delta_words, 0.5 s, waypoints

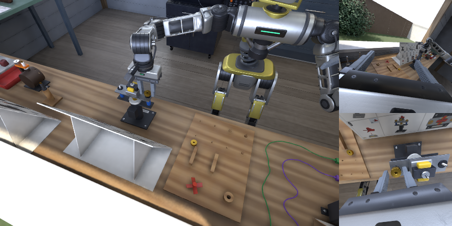R -87 523 540, 0 100 0, -96 0 28, 38. L 499 352 418, -91 7 -41, -41 -10 91, 110. Base. Camera 716, 0 77 64, 100 0 0

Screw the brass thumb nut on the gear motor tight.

R left 1 down 1 away 1 ccw 8 close 3 B500500500
